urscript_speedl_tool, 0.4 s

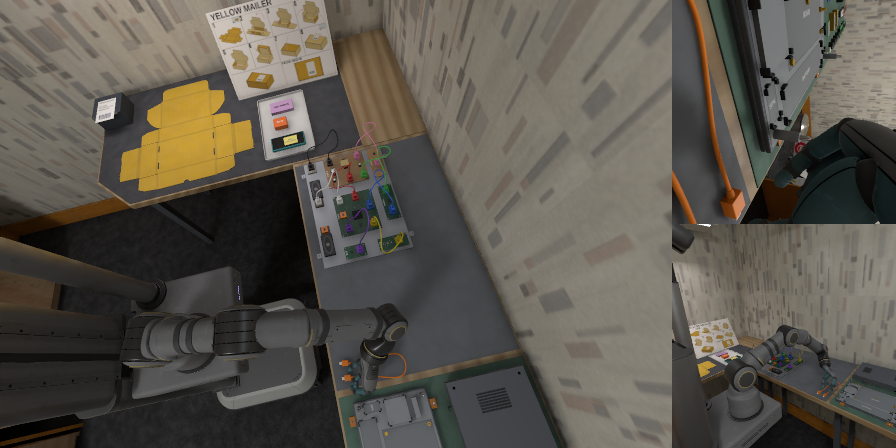R -65 861 -55, -64 76 -9, 14 0 -99, 18, tips 13 18 104, 13 61 105, 6 36 62. Base. Camera 903, -11 91 39, 99 12 0

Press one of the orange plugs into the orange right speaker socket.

speedl(in_tool([-0.001, -0.003, 0.001, 0.00, 0.00, 0.00]), a=5)
rq_move(198)
set_thumb([0.000, 0.000, 0.000])
set_index([0.000, 0.000, 0.000])
set_middle([0.000, 0.000, 0.000])
set_base([0.000, 0.000, 0.000])
